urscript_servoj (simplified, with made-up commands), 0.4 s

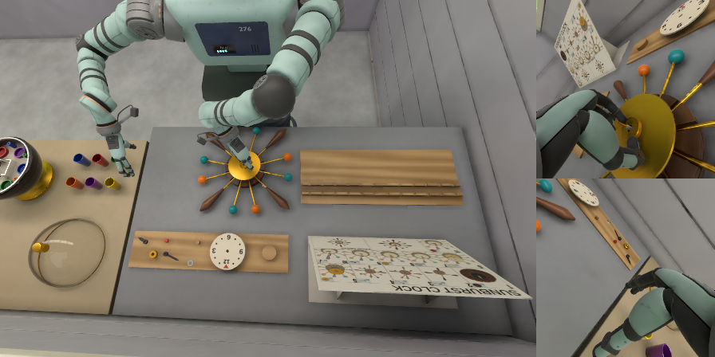R joints -10 61 12 135 72 -81 49, 379 -363 840, 0 -1 -100, 99 11 0, 81, tips 13 -10 103, 18 89 104, 3 90 105. L joints 112 5 -114 106 -136 108 -41, 364 4 785, 6 7 -100, -67 -73 -10, 15, tips 14 -20 91, 14 -57 92, 6 -38 53. Torso joints 199. Base. Camera 731 146 1619, -35 -7 -93, -4 100 -6
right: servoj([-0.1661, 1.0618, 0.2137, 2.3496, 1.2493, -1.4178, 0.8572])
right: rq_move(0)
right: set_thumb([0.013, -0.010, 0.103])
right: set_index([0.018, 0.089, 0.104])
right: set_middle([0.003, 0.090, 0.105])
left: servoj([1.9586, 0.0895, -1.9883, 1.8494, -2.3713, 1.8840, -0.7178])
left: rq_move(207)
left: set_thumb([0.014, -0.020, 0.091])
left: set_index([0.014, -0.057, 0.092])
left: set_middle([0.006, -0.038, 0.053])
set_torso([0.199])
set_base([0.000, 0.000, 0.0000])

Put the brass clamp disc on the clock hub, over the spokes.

left: servoj([1.9238, 0.0648, -2.0147, 1.8162, -2.3881, 1.8673, -0.7033])
left: rq_move(254)
left: set_thumb([0.015, -0.026, 0.088])
left: set_index([0.016, -0.049, 0.089])
set_base([0.000, 0.000, -0.0001])
